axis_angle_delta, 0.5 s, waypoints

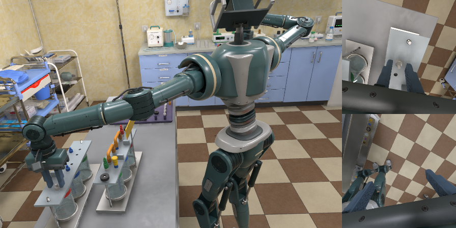R 281 -386 340, 0 0 -100, 0 -100 0, 110. L 119 796 171, 0 0 -100, 63 77 0, 28. Base. Camera -626 875 731, 71 -54 -46, -63 -78 -5

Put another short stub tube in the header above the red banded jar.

right position: 0.0 0.0 0.0
left position: 7.4 -6.2 3.2
